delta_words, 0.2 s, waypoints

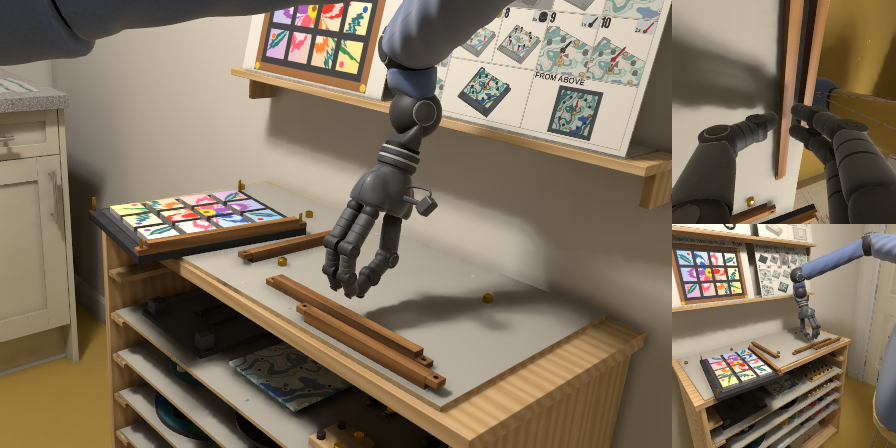R 54 427 971, -28 93 -26, -67 -38 -64, 15, tips 0 -19 176, 15 18 178, -15 18 178. Base. Camera 493, 2 33 94, 100 -7 0

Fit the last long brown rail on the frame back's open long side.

R left 6 down 12 near 5 tipaway 0 open 1t500500500i500500500m500500500 B500500500
